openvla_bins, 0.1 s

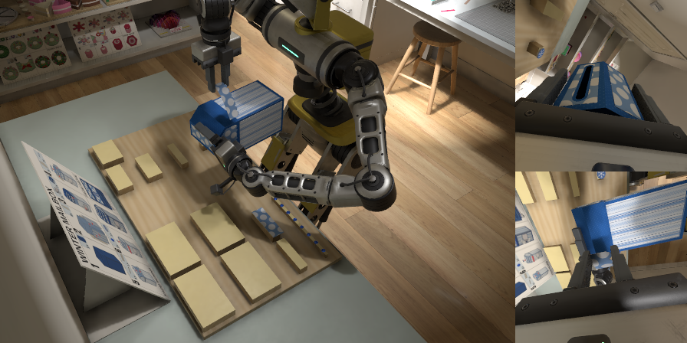R -97 -217 1197, -1 71 70, 77 -44 46, 30. L -135 -88 1305, -64 -54 55, -27 -51 -82, 100. Base. Camera 1018, 2 -72 -70

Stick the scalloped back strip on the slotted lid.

125 130 134 128 128 128 59 128 128 128 128 128 128 162 128 128 128
